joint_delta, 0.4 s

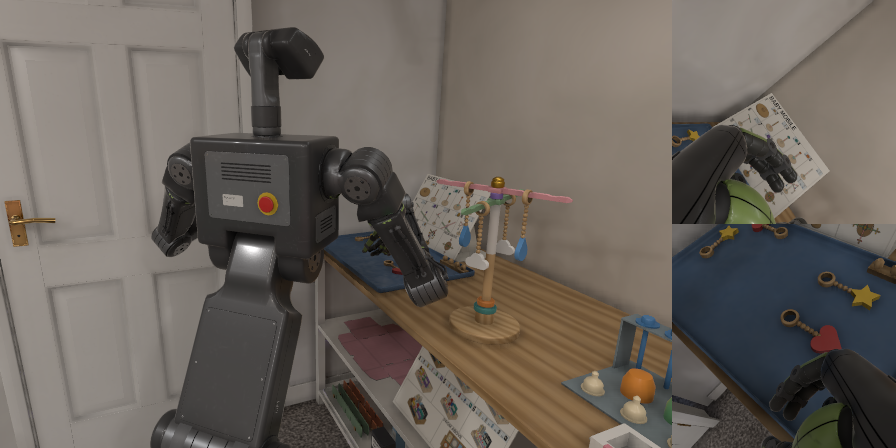R joints 20 23 -22 113 36 -86 72, 468 -98 920, -9 67 -74, 87 -31 -38, 21, tips 15 29 125, 24 65 125, 6 65 125, -10 40 66, -21 39 59. L joints 19 37 -16 113 80 -29 57, 515 107 1124, 13 -99 0, -99 -13 -2, 30, tips 15 -24 125, 24 -70 125, 7 -69 125, -10 -40 66, -22 -39 59. Torso joints 475. Base. Camera -833 -509 1383, 89 36 -27, 38 -93 0

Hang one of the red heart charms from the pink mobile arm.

R723402334221247409534500t500500499i500500500r500500500l500500499 L499501501501500500500499t500500500i500499500m500499500l500500500 B500500500
